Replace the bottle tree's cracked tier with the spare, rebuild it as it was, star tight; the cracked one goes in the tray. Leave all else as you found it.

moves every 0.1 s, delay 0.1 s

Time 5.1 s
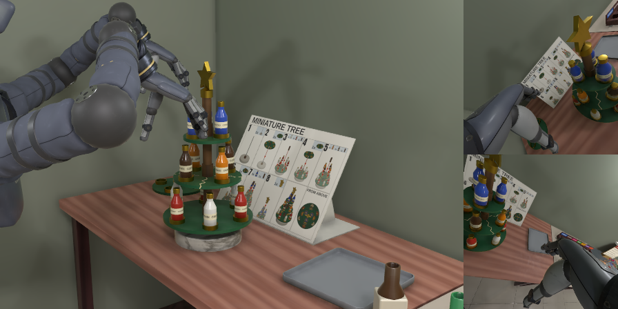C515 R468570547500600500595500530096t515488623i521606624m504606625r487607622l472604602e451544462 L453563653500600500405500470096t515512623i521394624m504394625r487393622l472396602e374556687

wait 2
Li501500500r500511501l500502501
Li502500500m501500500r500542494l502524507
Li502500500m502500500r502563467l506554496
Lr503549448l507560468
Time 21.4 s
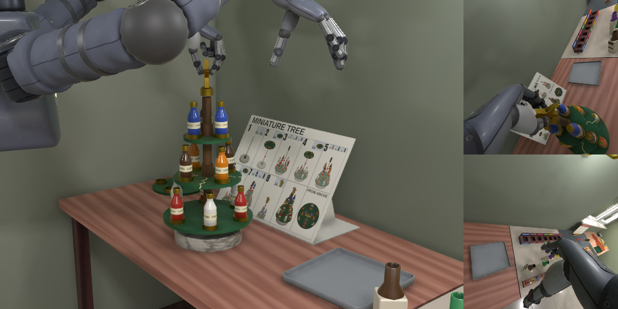C515 R532531522499600500599501490096t515488623i521606624m504606625r487607622l472604602e470513460 L483546618500600500400500497011t515466625i524440625m506440626r490460566l478461560e405493679

Lt500495498i499503499m500504498
Lt501490496i499506498m500507497r500500497l500500497
Lt501486495i499508497m499509496l501500497
Li499507498m499508497r500500497
Li499506498r500500497l501499498
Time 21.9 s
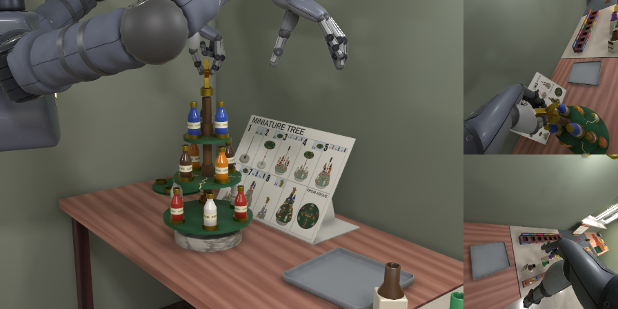C515 R532531522499600500599501490096t515488623i521606624m504606625r487607622l472604602e470513460 L483546618500600500400500497007t515464624i524441625m506441625r490460563l479461557e405493679

Lr500500497l501500498
Lr500500497l500500498
Lr500500497l500500498
hold
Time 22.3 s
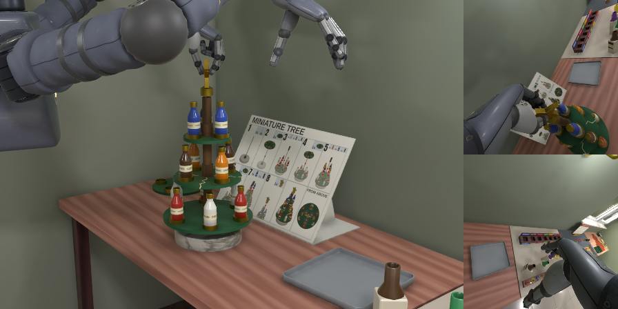C515 R532531522499600500599501490096t515488623i521606624m504606625r487607622l472604602e470513460 L483546618500600500400500497007t515464624i524441625m506441625r490460560l479460555e405493679

Lr500499498l500499498
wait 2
L499498501500490500500r499499499l500499499e502491492
L499498500500478500500
L500499500500464500500
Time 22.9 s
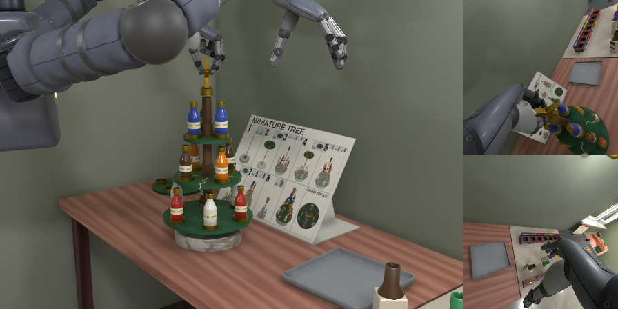C515 R532531522499600500599501490096t515488623i521606624m504606625r487607622l472604602e470513460 L483546618500600500400500496007t515464624i524441625m506441625r491459558l479459552e405492678

L500499500500455500500t501487496r500499499l500500499e521476466
L500499501500451500500
L500499501500451500500e524482459
L499499501500460500500
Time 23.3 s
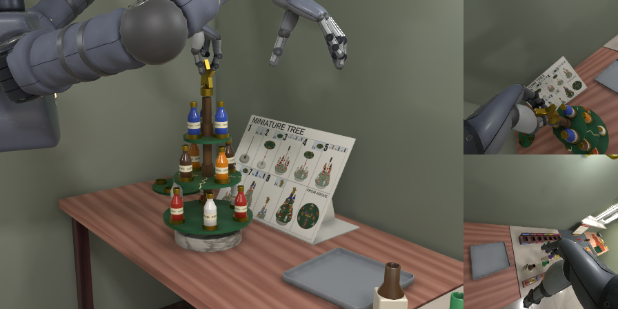C515 R532531522500600500599500490096t515488623i521606624m504606625r487607622l472604602e470513460 L483546618500600500417500444007t515464624i524441625m506441626r490458556l478458551e413483665

L499498500500471500500
L499498500500484501500
L499498501
L500497501500500500500
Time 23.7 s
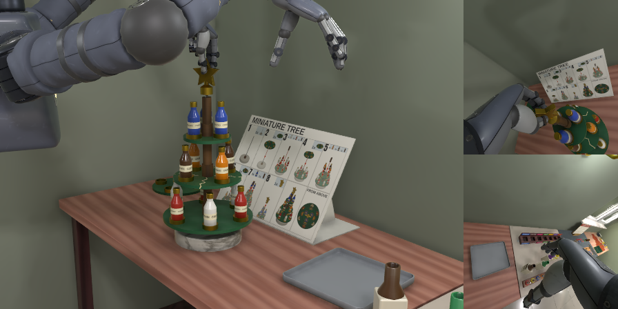C515 R532531522499600500599501490096t515488623i521606624m504606625r487607622l472604602e470513460 L483545618500600500458500409007t515464624i524441625m506441625r490458556l478458551e420480655

L500495500
hold
hold
hold
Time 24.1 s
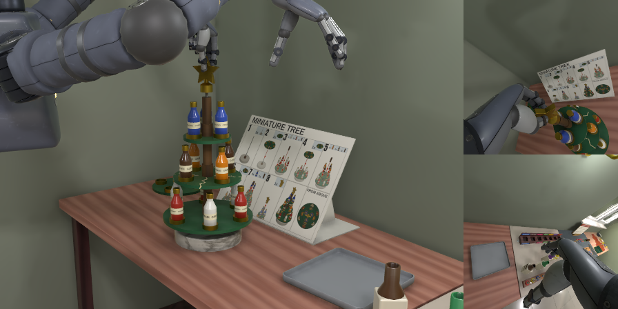C515 R532531522500600500599500490096t515488623i521606624m504606625r487607622l472604602e470513460 L483544618500600500459500409007t515464624i524441625m506441625r490458556l478458551e419480654

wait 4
L500500500
hold
hold
L500493500
L497488502500499500500
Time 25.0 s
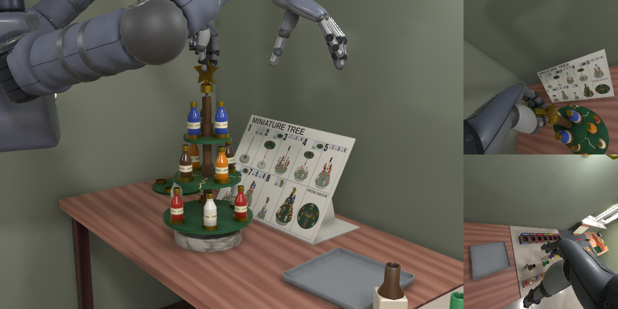C515 R532531522499600500599501490096t515488623i521606624m504606625r487607622l472604602e470513460 L483544618500600500458500409007t515464624i524441625m506441625r490458556l478458551e420480654

L487496509500497500500
L477511517500494500500e487498514
L470527524500490500500
L468539527500486500500
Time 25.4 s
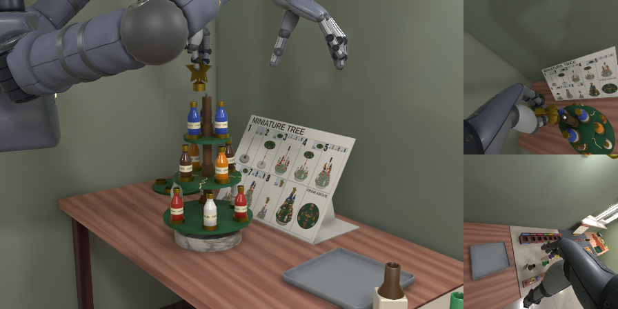C515 R532531522499600500599501490096t515488623i521606624m504606625r487607622l472604602e470513460 L477545623500600500464500407007t515464624i524441625m506441625r490458556l478458551e416479658

L470547527500484500500
L473549526500482500500
L475551526500481501500e504519514
L476552526500480501500e506521512
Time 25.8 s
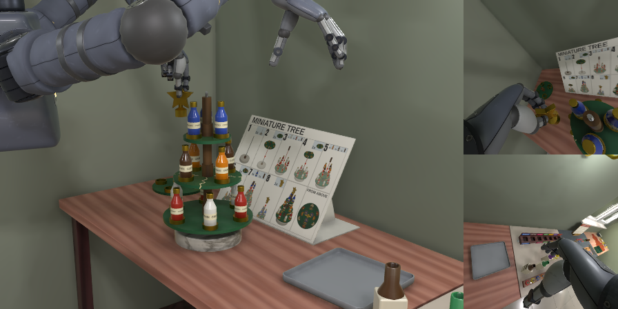C515 R532531522499600500599501490096t515488623i521606624m504606625r487607622l472604602e470513460 L464565635501600500488500401007t515464624i524441625m506441625r490458556l478458551e414485666

L477552526500479501500e508525512
L479552526500478500500
L481553526500478500500e506540519
L483551525500479500500e502545521
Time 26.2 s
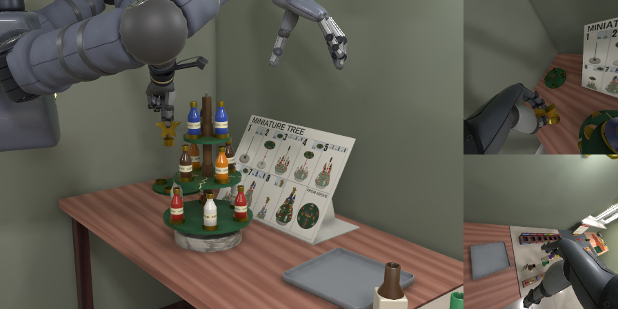C515 R532531522500600500599500490096t515488623i521606624m504606625r487607622l472604602e470513460 L455588646500600500520500402007t515464624i524441625m506441625r490458556l478458551e417496672

L487539519500484500500e499538517
L491526512500490500500e497530513
L494519507500493500500e490547519
L494518508500493500500e482562523
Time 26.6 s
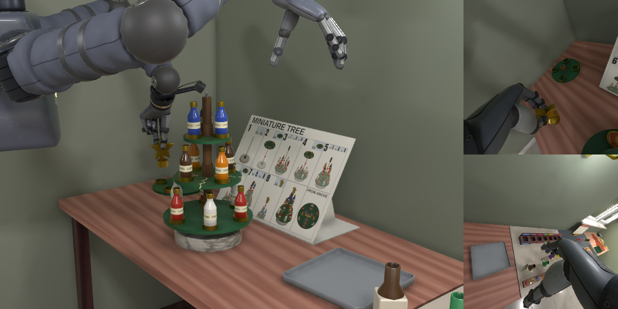C515 R532531522500600500599500490096t515488623i521606624m504606625r487607622l472604602e470513460 L450603653500600500540500408007t515464624i524441625m506441625r490458556l478458551e417512680

L494519511500493500500e481556519
L493524514500491500500e480553512
L490538519500487499500e474560509
L485550524501484499500e470558506
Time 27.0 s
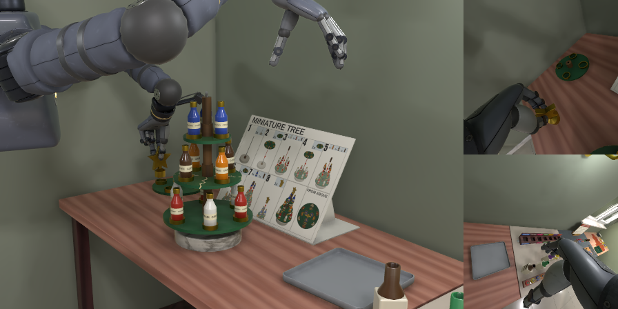C515 R532530522500600500599500490096t515488623i521606624m504606625r487607622l472604602e470513460 L448611657500600499549500413007t515464624i524441625m506441625r490458556l478458551e409536688

L483552527501485500500e473543503
L484548526500487500500e478530501
L485540521500490500500e483521500
L488530514500494499500
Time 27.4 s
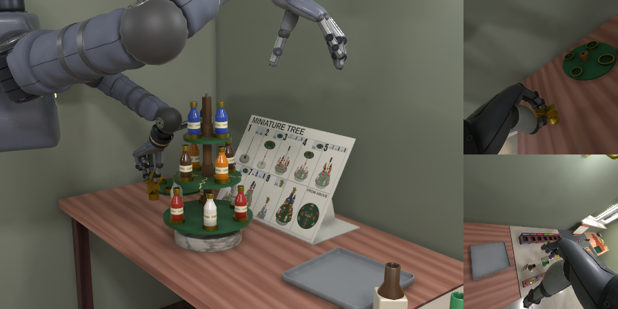C515 R532531522499600500599501490096t515488623i521606624m504606625r487607622l472604602e470513460 L440635670499600500569500427007t515464624i524441625m506441625r490458556l478458551e398556689

L494520506
L498512500
L500506499
hold
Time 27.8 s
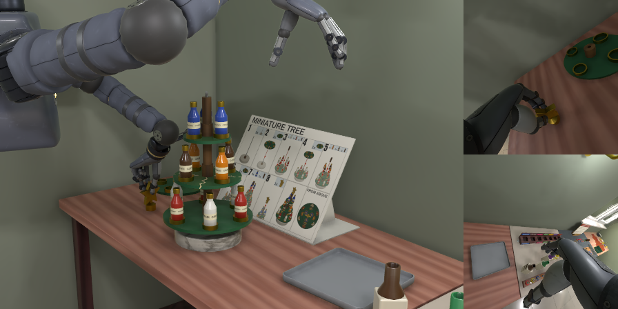C515 R532531522500600500599500490096t515488623i521606624m504606625r487607622l472604602e470513460 L438643672500600500571500430007t515464624i524441625m506441625r490458556l478458551e395560689

hold
hold
L500499500t501492498i499503499m500504498
Lt500499500i500501500m500501500
L500498499t500501500i500499500m500499500
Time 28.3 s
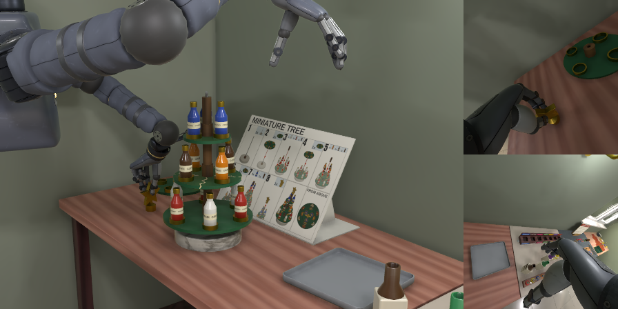C515 R532531522500600500599500490096t515488623i521606624m504606625r487607622l472604602e470513460 L438643672500600500571500430008t515464625i524441625m506441625r490458556l478458551e395560689

L500497499t500502500i500497500m500497500
L500494500t500503500i500496500m500496500
L500490500t500507500i500494500m500494500r500501501l500501501
L500482500t500512499i500489500m500489499r500503503
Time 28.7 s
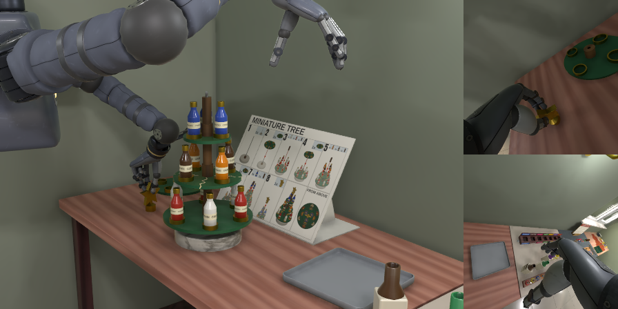C515 R532531522499600500599501490096t515488623i521606624m504606625r487607622l472604602e470513460 L438641672500600500571500430015t514468625i524437625m506437626r490458556l478458551e395560689

L501473499500501500500i500492500r500501506l501502505
L507460491500511500500i500495500m500495500r500500505l501501504
L513451481500521501500r500501504l501502503
L518449477500528501500r500500502l500500504
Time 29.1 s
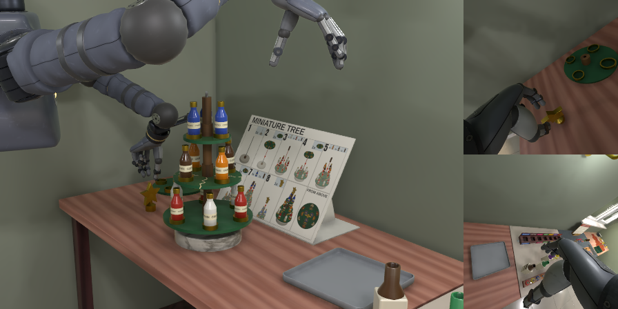C515 R532531522500600500599500490096t515488623i521606624m504606625r487607622l472604602e470513460 L440627669501600500563499422035t514478624i524428625m506428625r490460562l479461555e394556691

L519453476500531500500r500500502e517473500
L519457477500532500500t501500501r500500502e519462500
L518460479500532500500r500500502e518453499
L516462481500532500500l501500501e512457498
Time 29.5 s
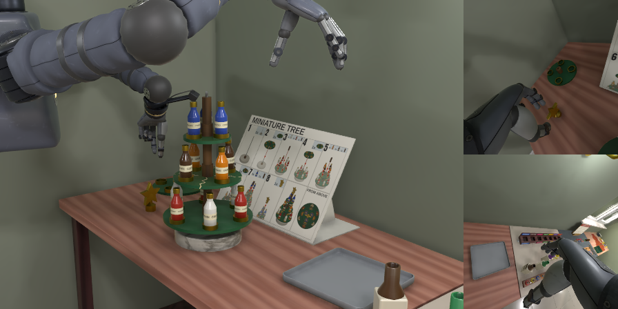C515 R532531522499600500599501490096t515488623i521606624m504606625r487607622l472604602e470513460 L447609660500600500528500404036t515479624i524428625m506428625r490460564l478461559e400544691

L515463482500532500500e503468499
L514464483500532500500e498477500
L514465484500532500500e494479501
L514465484500532500500e490479504
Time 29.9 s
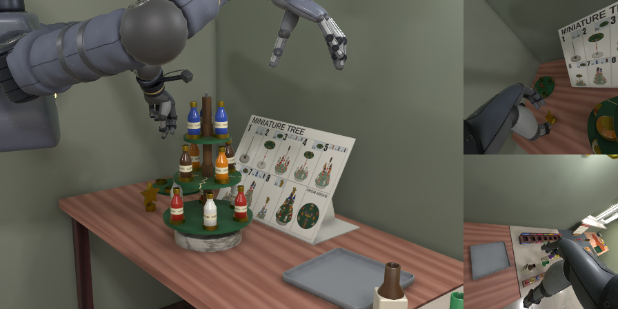C515 R532531522499600500599501490096t515488623i521606624m504606625r487607622l472604602e470513460 L454591651500600500475500403036t515479625i524428625m506428625r490460566l479461560e403529691

L514465484500532500500e488481504
L514465483500533500500e487482503
L513465482500533500500e486488504
L513464482500532500500e488491503
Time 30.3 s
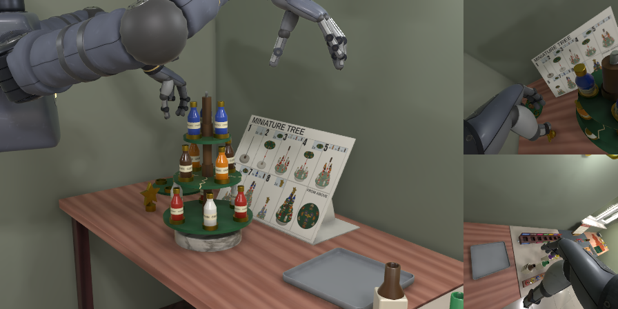C515 R532531522499600500599501490096t515488623i521606624m504606625r487607622l472604602e470513460 L461576644500600500432500426036t515479625i524428625m506428625r490460566l479461560e399520692

L513465481500532500500
L514465479499532500500
L514465475499532500500
L516470467500532500500
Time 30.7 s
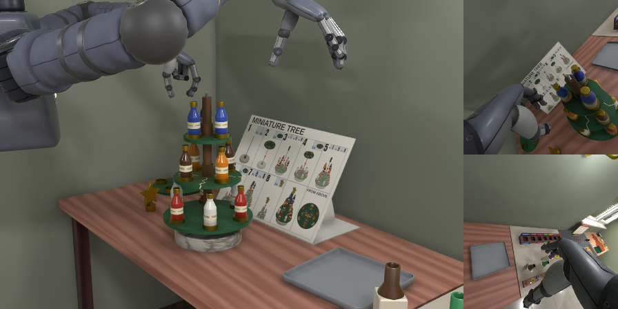C515 R532531522500600500599500490096t515488623i521606624m504606625r487607622l472604602e470513460 L466561635500600500406500466036t515479625i524428625m506428625r490460566l479461560e395516693

L517477460500532500500
L517492456500529500500e525494488
L515506457500525500500
L509514471500519500500
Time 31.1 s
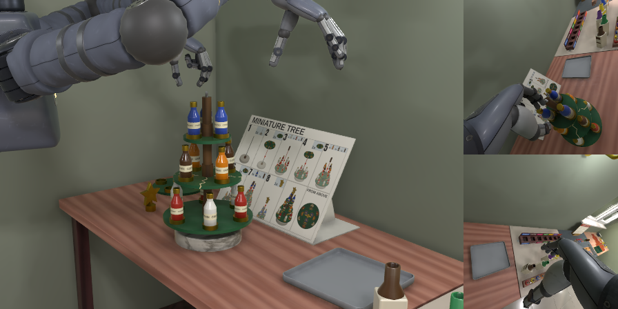C515 R532531522500600500599500490096t515488623i521606624m504606625r487607622l472604602e470513460 L473554618500600501400500510036t515479625i524428625m506428625r490460566l479461560e402513689

L504515487499512499500
L500510498499505499500
hold
L499501501
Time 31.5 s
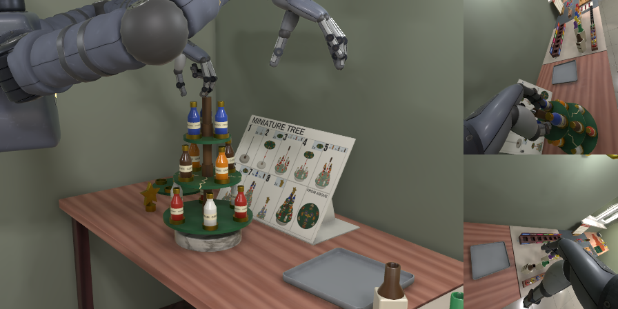C515 R532531522499600500599501490096t515488623i521606624m504606625r487607622l472604602e470513460 L475559613500600500403500525036t515479625i524428625m506428625r490460566l479461560e408516687

hold
hold
hold
L500505500t500494500i500504500m500505500
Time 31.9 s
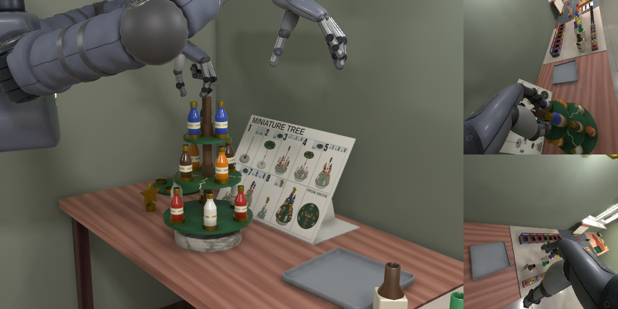C515 R532531522499600500599501490096t515488623i521606624m504606625r487607622l472604602e470513460 L475559613500600500403500525036t515479625i524428625m506428625r490460566l479461560e407516687

L500510500
L500514500t500494500i500504500m500505500
L500514500t500495500i500504500m500505500
L500510500t500495500i500504500m500505500
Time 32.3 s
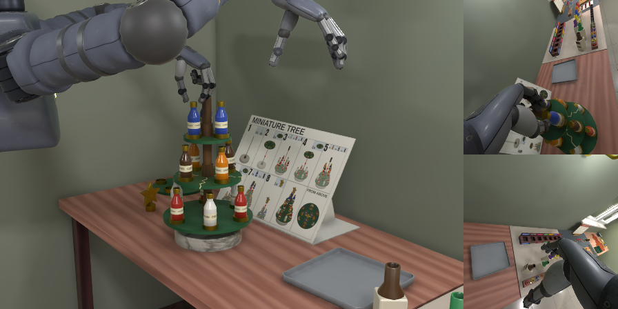C515 R532531522500600500599500490096t515488623i521606624m504606625r487607622l472604602e470513460 L475563613500600500403500525024t515472625i524432625m506434625r490460566l479461560e408518687

L500505500t500495500i500504500m500505500
Lt500495500i500504500m500505500
Lt500495500i500504500m500505500
Li500504500m500505500
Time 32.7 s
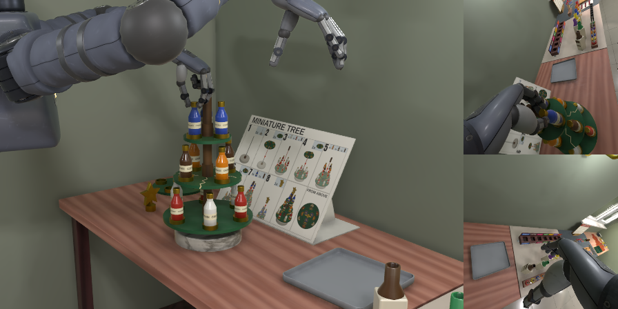C515 R532531522500600500599500490096t515488623i521606624m504606625r487607622l472604602e470513460 L475565613500600500403500525013t516467625i524438625m506440626r490460566l479461560e408519687

Lt499499499i500505500m500500499
Lt500494499i500501500m500502499
Lt500489497i499502499m500504498r500500499l500500498
L500499500t501487496m500506498r500500497
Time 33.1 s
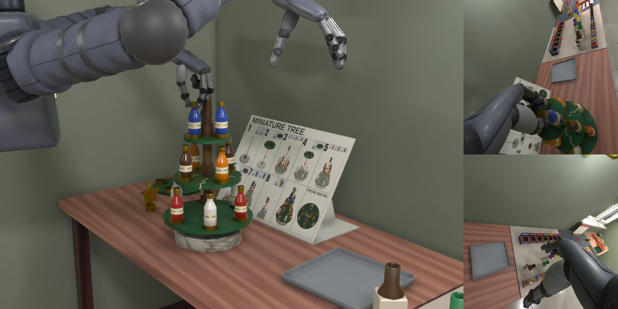C515 R532531522499600500599501490096t515488623i521606624m504606625r487607622l472604602e470513460 L475565613500600500403500525011t515466625i524440626m506441626r490460566l479461560e408519687

L500491500t501489496i499504498l501500497
L499482498i499506499m500507498r500500497
L491484486500501500500i499506498r500500497l501500498
L481495473t501489497m499507497r500500497l500500498e511489491
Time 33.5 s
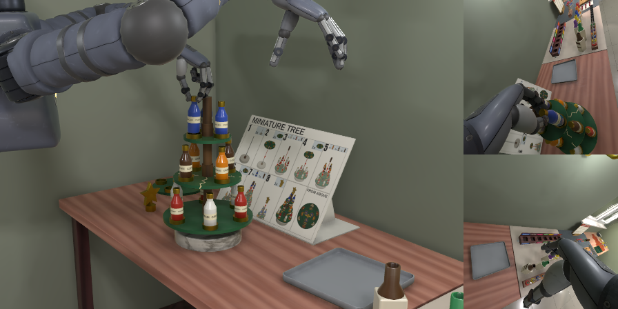C515 R532531522499600500599501490096t515488623i521606624m504606625r487607622l472604602e470513460 L475561612500600500403500525010t516465624i524439626m507441626r490460562l479461556e408518687

L478517464t501487496r500500497l500500498e520498487
L480538461t501486496i499506498m499507497r500500497l500500498e529510482
L488554464t501485495m500507497l500499498e533523481
L497560468r500499498l500499498e534531477
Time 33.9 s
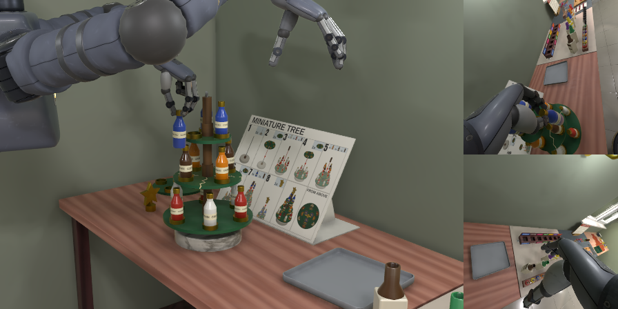C515 R532530522500600500599500490096t515488623i521606624m504606625r487607622l472604602e470513460 L467568599500600500403500525009t516465625i524439625m506442626r490460559l479460554e416517682

L502563472l500499498
L505563473r499499499
L507563473e523544473
L507563473r500498499l500499499e519543471
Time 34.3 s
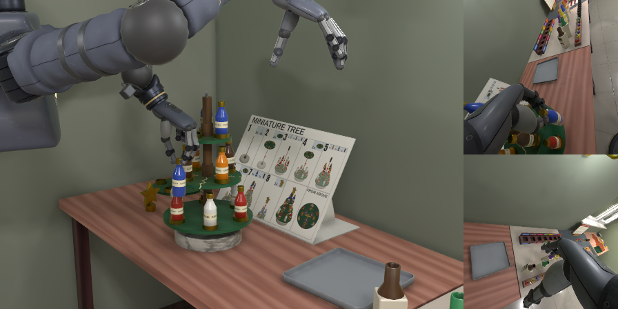C515 R532531522499600500599501490096t515488623i521606624m504606625r487607622l472604602e470513460 L468598584500600500403500525009t516465625i524439625m506442626r490459557l478459552e429533671

L508563475e513545472
L508561477e509543472
L506554482e504537477
L504543488e500530482
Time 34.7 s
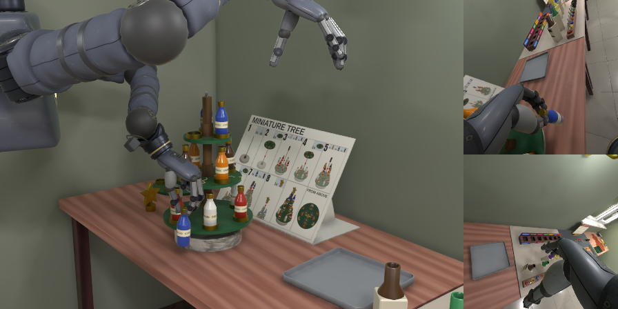C515 R532531522499600500599501490096t515488623i521606624m504606625r487607622l472604602e470513460 L471624573500600500403500526009t516465625i524439625m506442626r490458556l478458551e436552659

L503530495e498520490
L501518499
L500508501
hold
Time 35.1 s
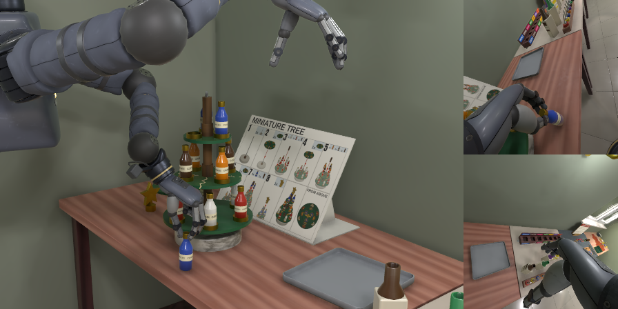C515 R532531522500600500599500490096t515488623i521606624m504606625r487607622l472604602e470513460 L471636571500600500403500525009t516465625i524439625m506442626r490458556l478458551e436561654

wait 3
Lt500493498i499503499m500504498
L501499500t501500500i500501500m500501500
L501498500t500501500i500499500m500499500
L500497500t500502500i500497500m500497500
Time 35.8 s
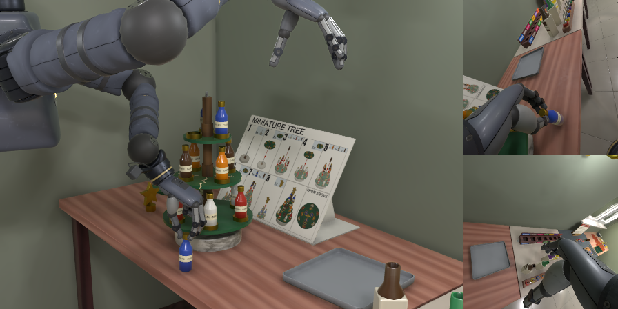C515 R532531522499600500599501490096t515488623i521606624m504606625r487607622l472604602e470513460 L471636571500600500403500525011t516466625i524439625m506441626r490458556l478458551e435562654

L499491500t500503500i500496500m500496500
L500486500t499508500i500492500m500491500r500501502l500501501
L500484500t499509500i500493500m500491500r500503503l501503503
L500485500i500496500m500494499r500501506l501502505
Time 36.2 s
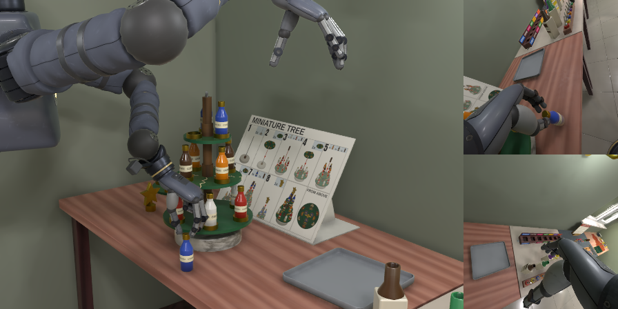C515 R532531522499600500599501490096t515488623i521606624m504606625r487607622l472604602e470513460 L472633571500600500403500525017t516469625i524435625m506437626r490458556l478458551e436560654

L500490500r500501504
Lr500500503l500500502
Lr500500502l500500503
hold
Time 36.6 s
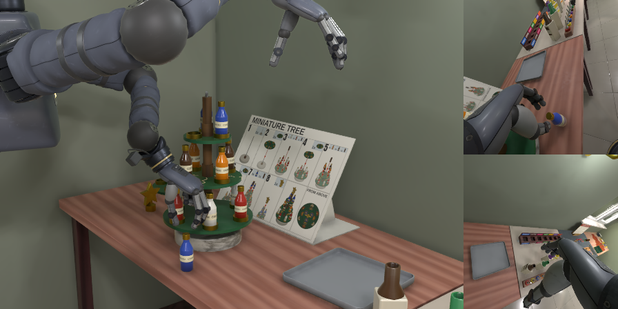C515 R532531522499600500599501490096t515488623i521606624m504606625r487607622l472604602e470513460 L472628571500600500403500525032t515477625i524430625m507430625r491460562l479461556e436558655

Lr500500502
Lr499500502l500500502e493513503
Le484530505
Lr500500502e479538504
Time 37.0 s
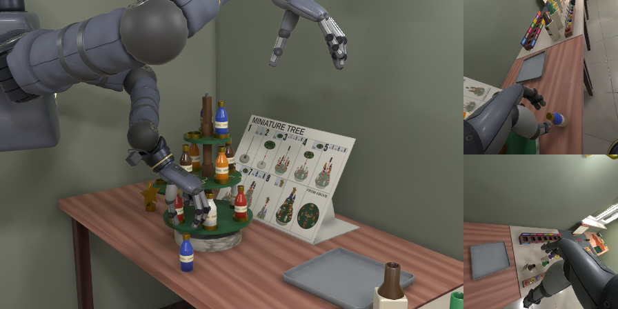C515 R532531522499600500599501490096t515488623i521606624m504606625r487607622l472604602e470513460 L472628571500600500403500526032t515477625i524430625m507430625r490460564l479461559e435560655

Lr500500501e477538501
Le476537497
Le475537494
Le475536492
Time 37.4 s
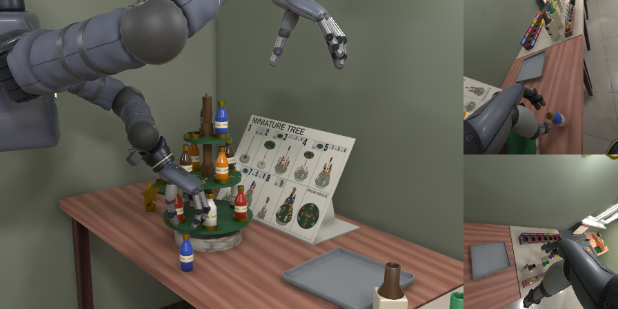C515 R532530522499600500599501490096t515488623i521606624m504606625r487607622l472604602e470513460 L472628571500600500403500525032t515477625i524430625m507430625r490460566l478461560e426576656

Le475534489
Le474532485
Le473531482
Le474529480
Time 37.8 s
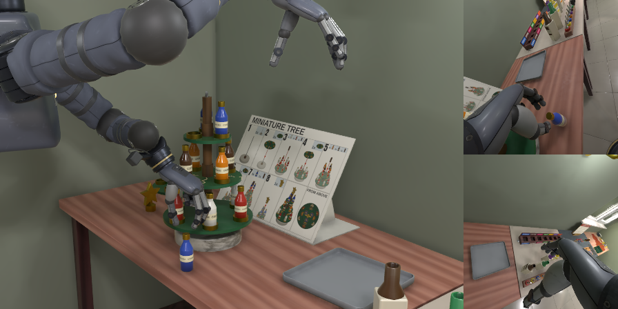C515 R532531522499600500599501490096t515488623i521606624m504606625r487607622l472604602e470513460 L472628571500600500403500525032t515477625i524430625m507430625r490460566l478461560e415590651

Le482520485
hold
L500500500
hold
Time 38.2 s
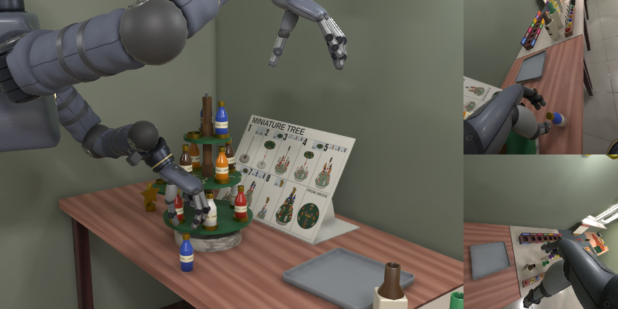C515 R532531522499600500599501490096t515488623i521606624m504606625r487607622l472604602e470513460 L472629571500600500403500525032t515477625i524430625m507430625r490460566l478461560e407599645

hold
L501492505
L503482511
L505467517
